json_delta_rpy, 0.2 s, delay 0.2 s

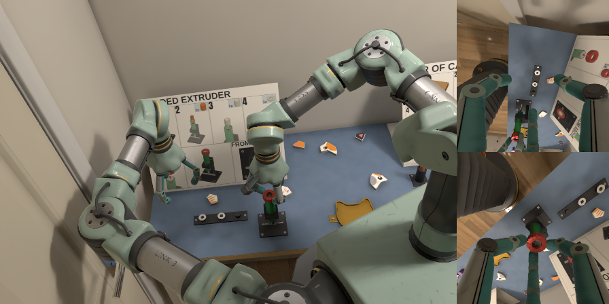R 470 31 157, -1 1 -100, 100 -7 -1, 32, tips 0 -20 143, 14 25 144, -19 13 147. L 595 243 209, 0 0 -100, 97 25 0, 79, tips 0 48 147, 41 -24 147, -41 -24 147. Base. Camera -168 318 1079, 66 -20 -73, -43 -89 -14

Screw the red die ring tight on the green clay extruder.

{"right": {"grip": 0.12, "index": {"index_x": -0.5, "index_y": -1.8, "index_z": -0.7}}}
